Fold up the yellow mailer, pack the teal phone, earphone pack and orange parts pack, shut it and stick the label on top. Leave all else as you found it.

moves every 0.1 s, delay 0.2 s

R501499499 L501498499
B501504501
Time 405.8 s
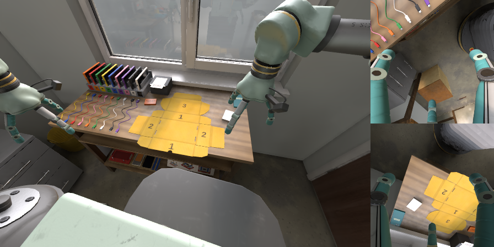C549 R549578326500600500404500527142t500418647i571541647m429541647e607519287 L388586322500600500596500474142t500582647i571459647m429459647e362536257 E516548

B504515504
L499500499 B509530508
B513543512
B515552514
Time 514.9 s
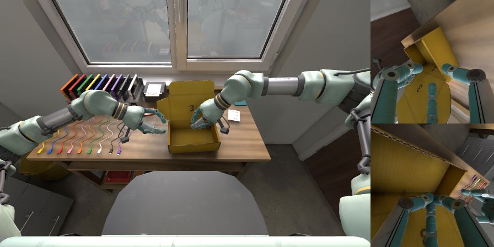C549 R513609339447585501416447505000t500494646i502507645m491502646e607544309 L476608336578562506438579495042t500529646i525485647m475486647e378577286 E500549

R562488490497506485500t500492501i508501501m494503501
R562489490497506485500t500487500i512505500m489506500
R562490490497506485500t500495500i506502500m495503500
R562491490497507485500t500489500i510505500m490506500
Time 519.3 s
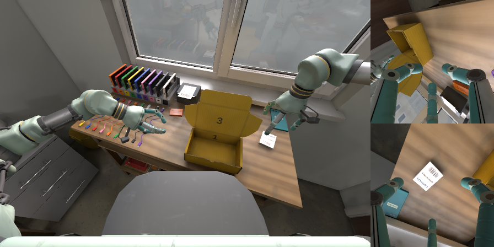C549 R596606342500600499405500531117t500433647i558533647m442533647e631532282 L476608337578562506438579495042t500529646i525485647m475486647e377577286 E500549

R542520540
R541520539
R534516532
R525512523
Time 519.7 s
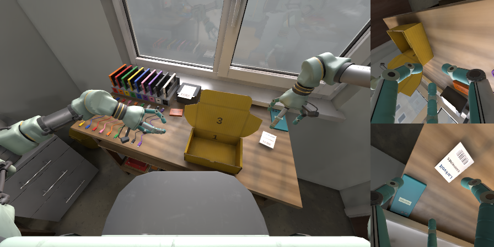C549 R611614356500600499405500531117t500433647i558533647m442533647e627538289 L476608337578562506438579495042t500529646i525485647m475486647e377577286 E500549

R513505512
R505501505
hold
hold
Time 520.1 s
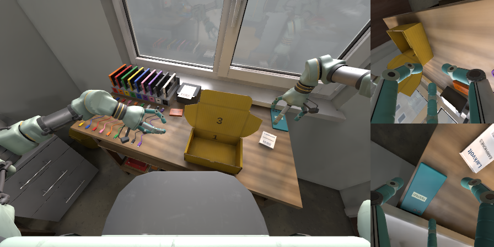C549 R621619365500600499405500531117t500433647i558533647m442533647e622542296 L476608336578562506438579495042t500529646i525485647m475486647e377577285 E500549

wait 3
R500498498
hold
hold
R499498498
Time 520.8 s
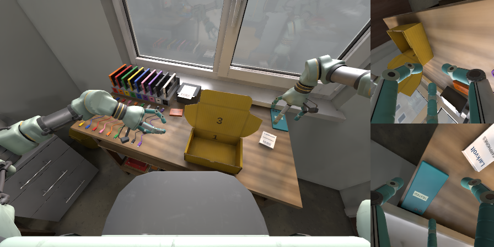C549 R621619366500600500405500531117t500433647i558533647m442533647e621543297 L476608336578562506438579495042t500529646i525485647m475486647e377577286 E500549

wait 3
R501512506500499500500
R503525512500498500500
R503532512
R501527506
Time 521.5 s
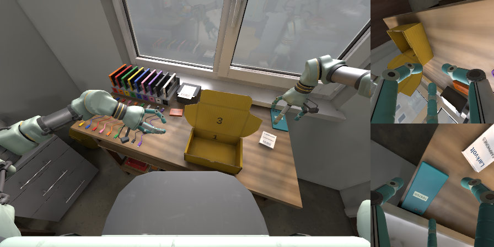C549 R621619366500600500405500531117t500433647i558533647m442533647e621543297 L476608336578562506438579495042t500529646i525485647m475486647e377577286 E500549

R500517501
R499510499
hold
hold
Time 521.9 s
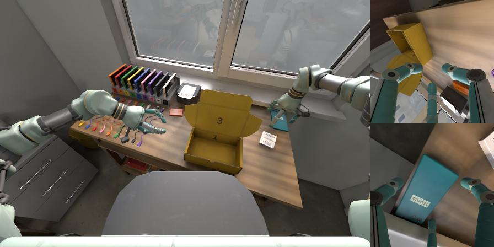C549 R622629369500600499404500529117t500433647i558533647m442533647e617550301 L476609336578562506438579495042t500529646i525485647m475486647e377577285 E500549

hold
R500500498t500504500i497498500m503498500
Rm504498500
Rt500509500i490495501m510494501
Rt500513500i483491501m517491501
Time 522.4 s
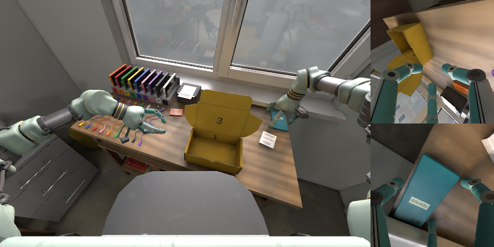C549 R622631369500600500404500529117t500434647i558533647m442533647e617551302 L476608336578562506438579495042t500529646i525485647m475486647e377577286 E500549

Rt500514500i480489500m519489500
Rt500495500i502501500m497502500
Rt500492499i500499499m497501499
Rt500499500i497497499m504496499
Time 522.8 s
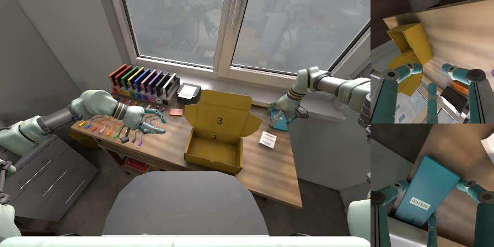C549 R622630370499600500404499529095t500444647i548529647m454527647e617551302 L476608337578562506438579495042t500529646i525485647m475486647e378577286 E500549

Rt500510500i487491499m514491499
R500500498t500518500i480488498m520488498
Ri482489498m519488497
Rt500519498i484489497m517488496
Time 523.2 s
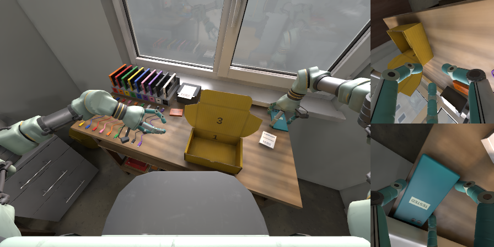C549 R622631369499600500404500529093t500441647i545527646m455526646e617551302 L476608337578562506438579495042t500529646i525485647m475486647e377577286 E500549

Rt500520498i488488497m513488497
Rt500518499i490488498m509487498
Ri490487498
Ri491486498m508485498
R500499498
R500498496
R499497493i492486498m507485498
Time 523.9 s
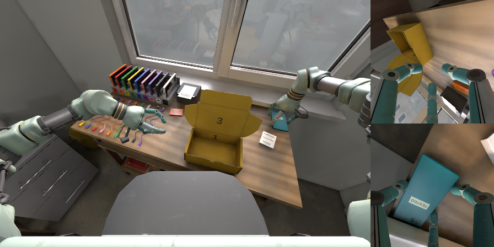C549 R622631369500600500404500529081t500442647i537524646m465524646e617551302 L476608337578562506438579495042t500529646i525485647m475486647e377577286 E500549

R498496489
R496493486i494486498m507485498
R496488486
R496481489
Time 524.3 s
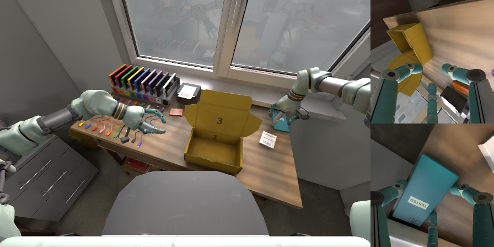C549 R621630367500600500404500529081t500441647i537524646m464523646e619550300 L476608336578562506438579495042t500529646i525485647m475486647e377577285 E500549

R497470491i495486498m506486497
R497464494
R498470495
R499483497i495486498m505486497
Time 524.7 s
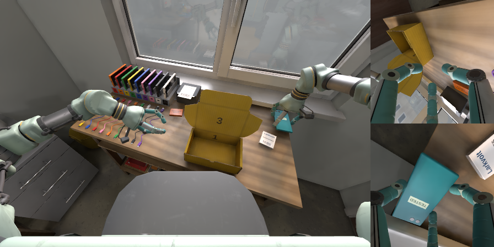C549 R620624364500600500404500529081t500440646i537523646m464522646e623546296 L476608336578562506438579495042t500529646i525485647m475486647e377577285 E500549

hold
hold
hold
R491496486502501497500
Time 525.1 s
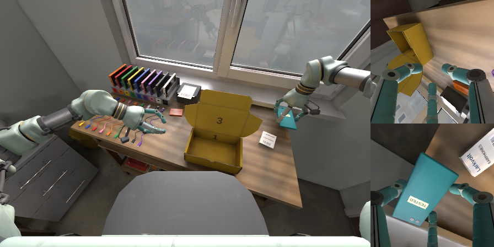C549 R620619363500600500404500529081t500440646i538522646m464522646e624542294 L476608336578562506438579495042t500529646i525485647m475486647e377577286 E500549

R483493471504502494500
R473489453505503491500
R467487443504504490500
R463485437501504491500
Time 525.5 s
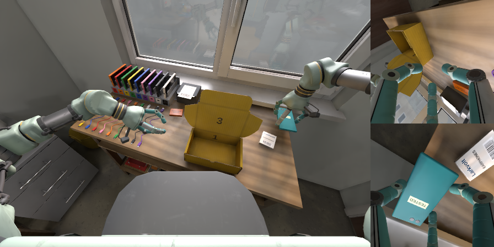C549 R617618357504600502405503531081t500440646i538522646m464522646e627541290 L476608336578562506438579495042t500529646i525485647m475486647e377577285 E500549

R461483437498503492500
R461481437495502494500
R461480438492501496500
R460480439489500498500
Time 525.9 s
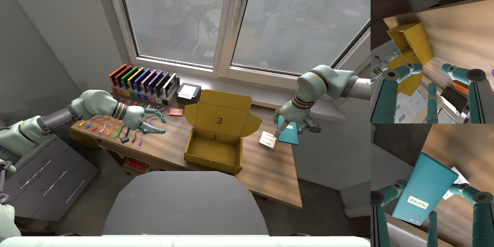C549 R605613337515599504407513535081t500440646i538522646m464522646e634537279 L476608337578562506438579495042t500529646i525485647m475486647e377577286 E500549

R458480441486497500500
R453480445484492502500
R449481450482486505500
R442483458482476509500
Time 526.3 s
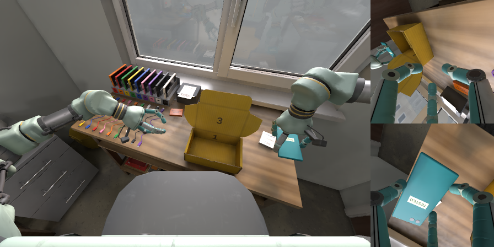C549 R592607317517598492407519532081t500440646i538522646m464522646e635533277 L476608337578562506438579495042t500529646i525485647m475486647e377577286 E500549

R437487467483467513500
R434494480487458516500
R435500493492453518500
R439505505498449519500e463500540
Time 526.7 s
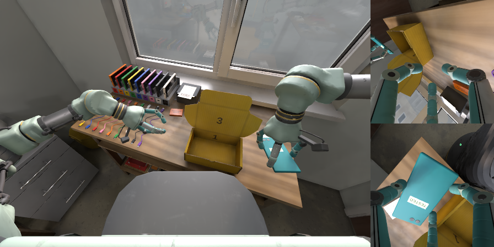C549 R573602303512597478401513501081t500440646i538522646m464522646e629529285 L476608337578562506438579495042t500529646i525485647m475486647e377577286 E500549

R442509513502448518500e464500537
R446512520506447516500
R449514524510447513500
R452516528513447510500
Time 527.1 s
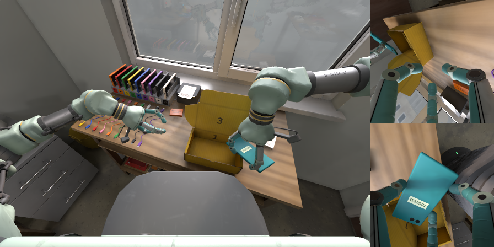C549 R552604304505598481417494445081t500440646i538522646m464522646e617529298 L476608337578562506438579495042t500529646i525485647m475486647e378577286 E500549

R456519528514451507500
R470525520511465505500
R485530510
R497532502
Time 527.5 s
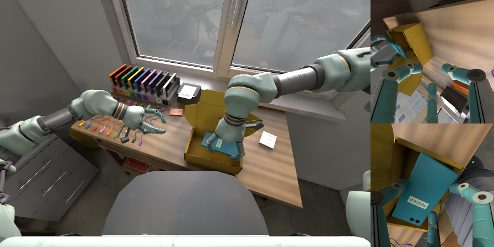C549 R536611314501600497465497406081t500440646i538522646m464522646e603530309 L476608336578562506438579495042t500529646i525485647m475486647e378577286 E500549

R501531499
R501527499e496517505
R500523499
R500517499
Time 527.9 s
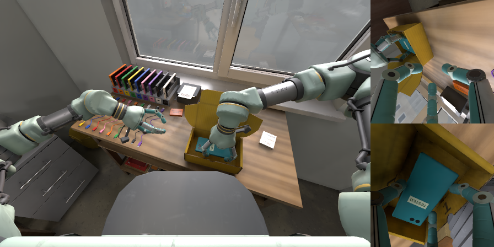C549 R534622316500600500474500403081t500440646i538522646m464522646e599537313 L476608336578562506438579495042t500529646i525485647m475486647e378577286 E500549

R500513499
R501509499
R501506499
hold
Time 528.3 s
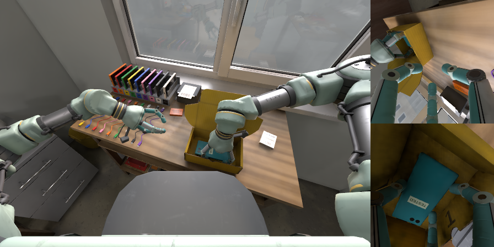C549 R534628316500600500474500404081t500440646i538522646m464522646e598541314 L476608336578562506438579495042t500529646i525485647m475486647e378577286 E500549

hold
hold
Ri494487498m504486498
hold
hold
R501499499
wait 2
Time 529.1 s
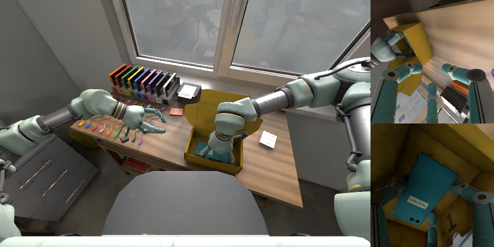C549 R534629316500600500474500404081t500440646i537522646m464522646e598542314 L476608336578562506438579495042t500529646i525485647m475486647e378577286 E500549

R501500499t500510500i497494499m503495499
Rt500501500i500500501m501500500
Rt500499500i501501500m499501500
Rt500498500i503501500m497501500
Rt500497500i504502500m496501500
Rt500495500i512506500m488505500
Rt500496500i515508500m484508500
Rt500501500i516508500m484508499
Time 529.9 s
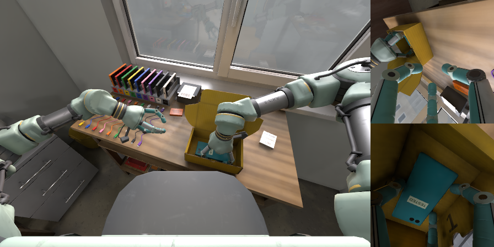C549 R534629316500600500474500404086t500436646i538523646m463523646e598542314 L476608337578562506438579495042t500529646i525485647m475486647e378577286 E500549

Rt500505500i513506499m488506499
R501499499t500507500m498500500
R501494499t500506501i505502500m503498501
R500488499i498499501
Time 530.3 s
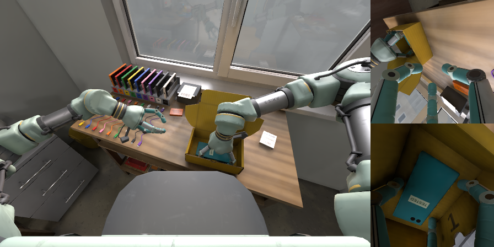C549 R534629316500600500474500404110t500435646i553531646m446531646e598542314 L476608337578562506438579495042t500529646i525485647m475486647e378577286 E500549

R500481499t500503500i494497501
R500476499t500503500
R500470499t500501500
R500464499i498499500
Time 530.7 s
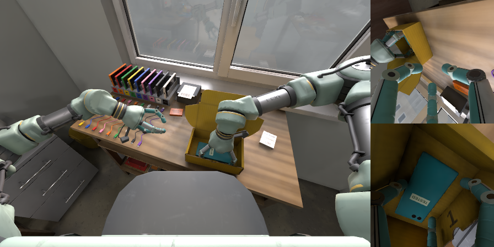C549 R534627316500600500474500404105t500441647i555531646m448529647e599540314 L476608336578562506438579495042t500529646i525485647m475486647e378577286 E500549

R501457499
R503454498499501499500t500501500i498499500m502499500
R512463491496506498500t500502500i494497500m505497500
R525476484492512497500i497499500m502499500e519486484
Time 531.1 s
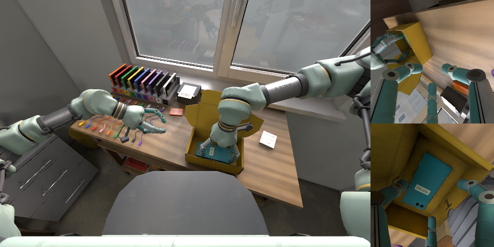C549 R534615316499600500474500404102t500442647i551529646m449529647e600533311 L476608336578562506438579495042t500529646i525485647m475486647e378577286 E500549

R543488479490516497500t500502500i496498500m503498500e537494474
R558493478490517498500t500507500i491495500m509495500
R568497482493514499500t500499500i498499500m501499500
R572501487495509500500t500505500i494496500m507496500
